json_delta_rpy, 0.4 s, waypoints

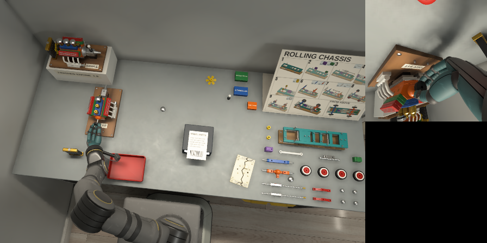R 443 356 60, 100 1 0, 0 71 -71, 20, tips 13 21 105, 18 53 105, 4 53 105. Base. Camera 145 -33 1153, 31 3 -95, 11 -99 0

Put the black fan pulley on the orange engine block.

{"arm": {"position": {"x": 14.4, "y": 0.3, "z": -0.3}, "grip": 0.06, "thumb": {"thumb_x": 1.4, "thumb_y": 9.4, "thumb_z": -2.3}, "index": {"index_x": -0.4, "index_y": -6.8, "index_z": -1.9}, "middle": {"middle_x": 0.1, "middle_y": -2.9, "middle_z": -1.0}}, "base": {"forward": 0.0, "left": -0.2, "turn_left": 0.0}}
